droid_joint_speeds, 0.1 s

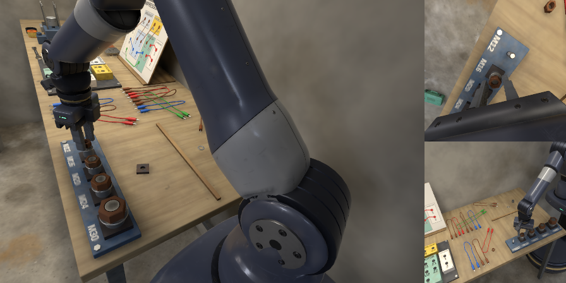R joints -13 50 75 0 55 -30, 569 116 73, 1 0 -100, 68 -73 1, 33. Torso joints 550. Base. Camera 14 225 483, 55 -59 -59, -65 -75 15

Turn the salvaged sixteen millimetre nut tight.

[0.00, 0.05, -0.10, -0.04, 0.13, -1.98, 0.70, 0.000, 0.000, 0.000, 0.00]
